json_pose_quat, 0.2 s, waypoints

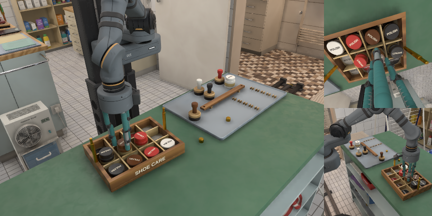R 502 -300 71, 0 0 -100, 38 -92 0, 43. Base. Camera 1102 -609 602, -66 53 -53, 65 76 -5
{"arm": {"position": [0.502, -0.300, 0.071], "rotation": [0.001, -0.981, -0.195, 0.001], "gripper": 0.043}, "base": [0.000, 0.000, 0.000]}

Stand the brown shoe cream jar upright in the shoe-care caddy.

{"arm": {"position": [0.502, -0.300, 0.068], "rotation": [0.000, -0.981, -0.195, 0.000], "gripper": 0.040}}
